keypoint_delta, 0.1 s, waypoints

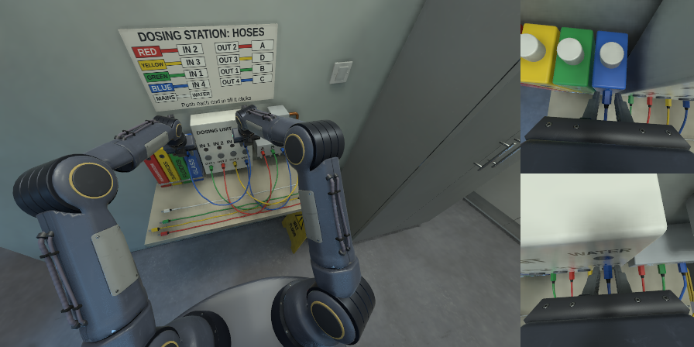R -69 493 650, -13 86 50, 97 0 25, 26. L -320 499 584, -12 87 47, 97 0 24, 27. Base. Camera 707, 0 73 68, 100 0 0

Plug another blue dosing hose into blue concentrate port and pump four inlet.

R501492492496499501505499502 L505489490503499501495499499 B500500500
